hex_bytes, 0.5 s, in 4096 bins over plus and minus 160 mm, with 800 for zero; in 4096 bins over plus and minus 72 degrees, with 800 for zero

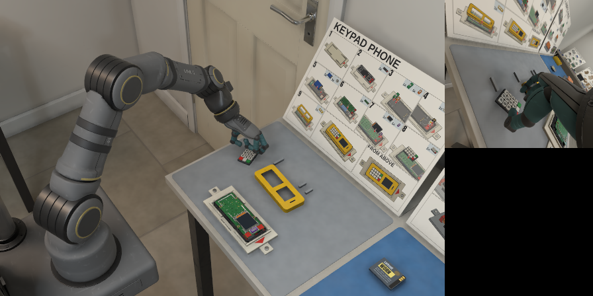R 39 967 943, 0 100 0, 86 0 -51, 25, tips 14 14 91, 13 65 92, 6 37 62. Base. Camera 1843, -2 71 70, 100 3 0

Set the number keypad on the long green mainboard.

7F88038F0800800800B05800800800800800800800800800800800800
